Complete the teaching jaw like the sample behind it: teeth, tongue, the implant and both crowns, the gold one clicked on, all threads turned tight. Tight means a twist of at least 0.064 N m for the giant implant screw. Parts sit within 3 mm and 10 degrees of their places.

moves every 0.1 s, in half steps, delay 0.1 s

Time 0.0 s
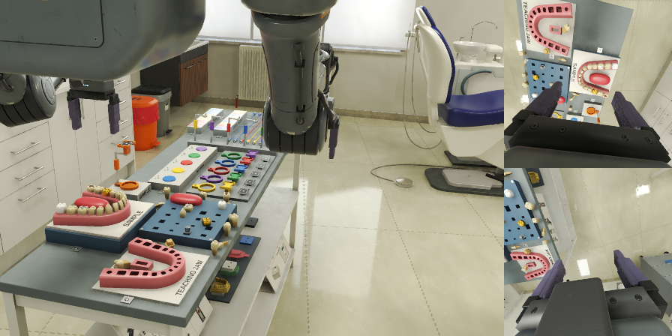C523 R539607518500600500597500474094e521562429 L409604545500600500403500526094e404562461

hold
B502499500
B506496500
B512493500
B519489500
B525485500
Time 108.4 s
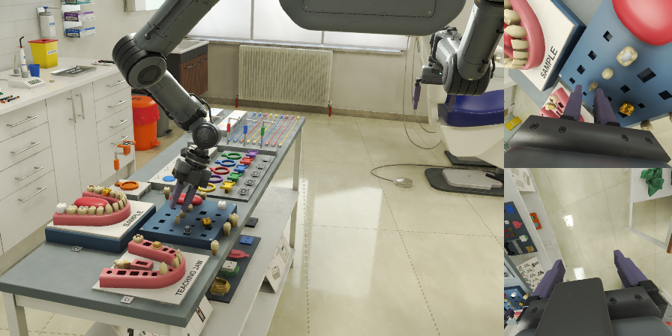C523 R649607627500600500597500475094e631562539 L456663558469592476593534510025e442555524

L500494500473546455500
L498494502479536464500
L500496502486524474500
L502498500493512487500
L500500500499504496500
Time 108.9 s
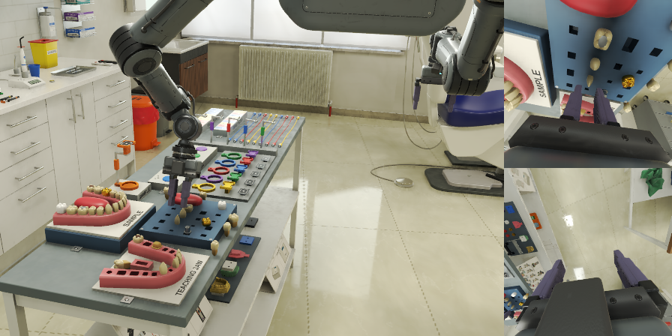C523 R649607627500600500597500475094e631562539 L456662558490593464597500475025e440552530

hold
hold
hold
L500514498500502500500
L500528498500504500500
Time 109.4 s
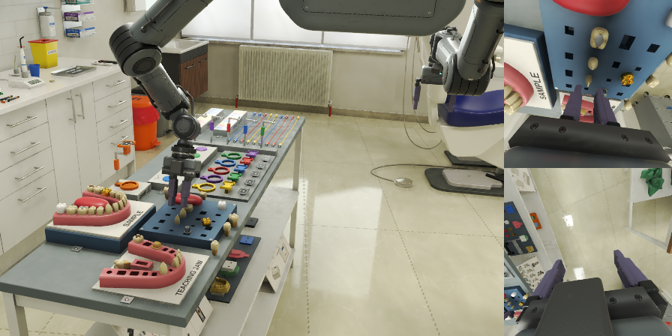C523 R648607627500600500597500475094e631562539 L456663558491593464596500473025e440552530

L501536496500504500500
L501536494500504502500
L498530492500504502500
L498522492
L497512497
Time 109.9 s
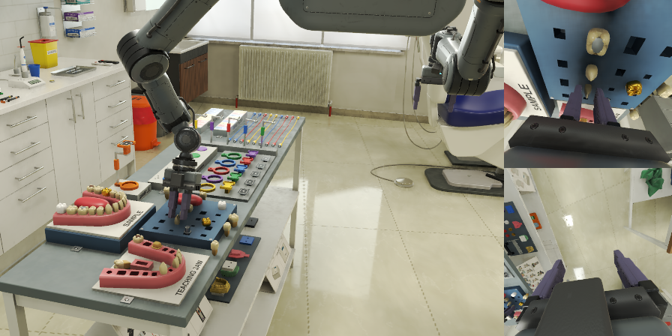C523 R649607627500600500597500475094e631562539 L456672556489593464595500470025e444556531

hold
hold
L500500500500500500496
hold
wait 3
L500500500500500500496
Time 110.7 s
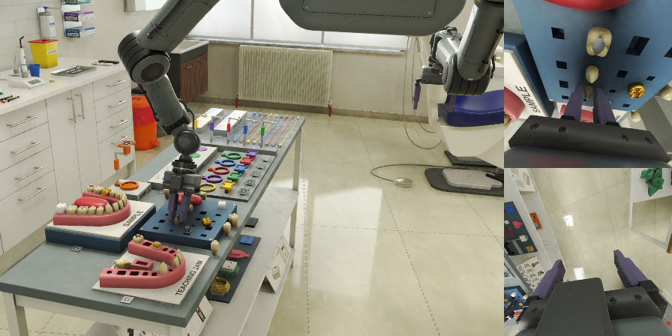C523 R649607627500600500597500475094e631562539 L456672556489593464595500470021e444556531

hold
L500500498500500500496
hold
L500500500500500500497
hold
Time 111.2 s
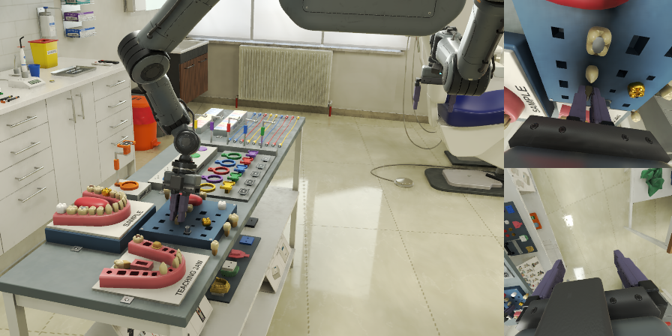C523 R649607627500600500597500475094e631562539 L456672556489593464595500470013e444556531

L500500500500500500497
L500500500500500500497
L500500500500500500497
L500500500500500500497
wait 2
L500482500e494494491
L500464498e482484486
L499454486500502500500e473474480
L503452469500506500497
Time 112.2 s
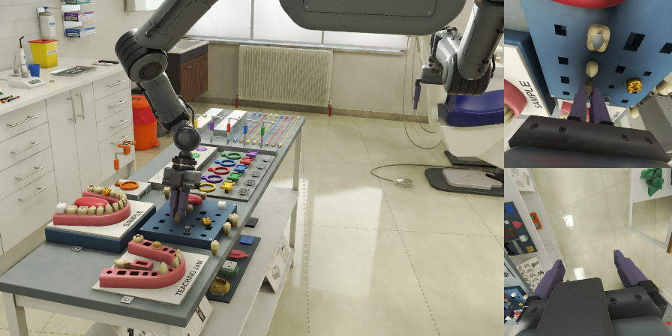C523 R649607627500600500597500475094e631562539 L456667555489593465595500470012e441553528

L505464439500512500500
L505480415500518498500
L508490398500520498500
L507494396502522500500e472460451
L507496394500522500500e475462454
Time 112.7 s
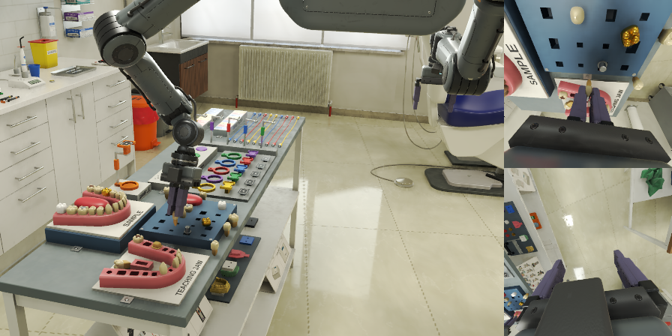C523 R648607627500600500597500475094e631562539 L457660535484593467590500456012e431542516

L508496390500522500500e479462462
L507496394500522500500e480462468
L507496394500522500500e486468473
L506496400500522500500e489474478
L505498413498518500500e494482483
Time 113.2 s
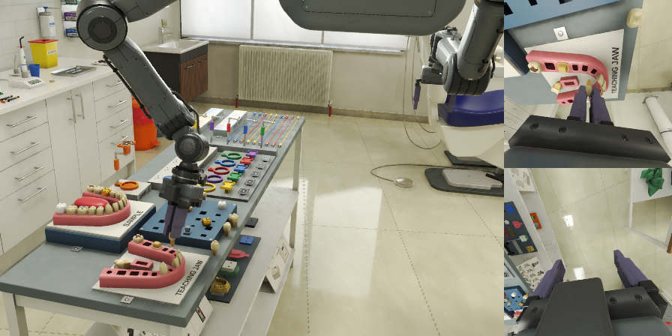C523 R649607627500600500597500475094e631562539 L459659508478593471580500440012e427534509

L504508444498512500500e503498485
L502518473500506500500
L502516491
hold
hold
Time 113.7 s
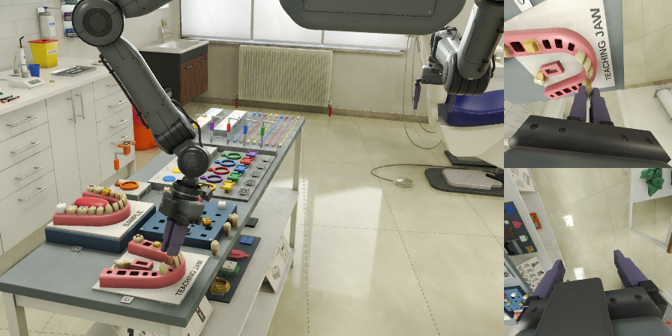C523 R649607627500600500597500475094e631562539 L460661495475593473573500432012e428534505

hold
hold
L498508500500502498500
L498516500498504498500
L500516502
L500514502
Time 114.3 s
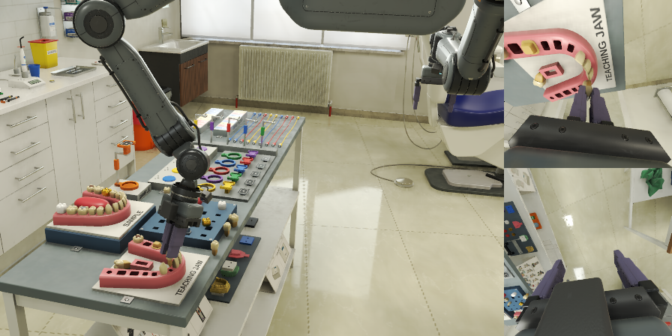C523 R648607627500600500597500475094e631562539 L460663495475593472572499431012e429536505

L500514500
L500516500
L500516500
L500514500
L500508500
